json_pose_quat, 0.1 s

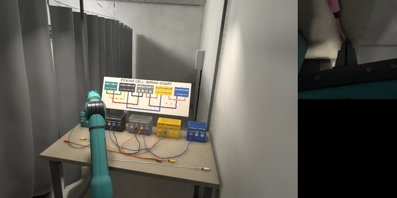R 930 200 21, 3 -35 -94, 100 10 0, 2. Base. Camera -642 -194 721, 95 -1 -31, 0 -100 3
{"arm": {"position": [0.930, 0.200, 0.021], "rotation": [0.131, 0.661, 0.729, -0.119], "gripper": 0.002}, "base": [0.000, 0.000, 0.000]}

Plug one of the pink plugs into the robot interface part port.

{"arm": {"position": [0.929, 0.209, 0.042], "rotation": [0.131, 0.658, 0.732, -0.119], "gripper": 0.000}}
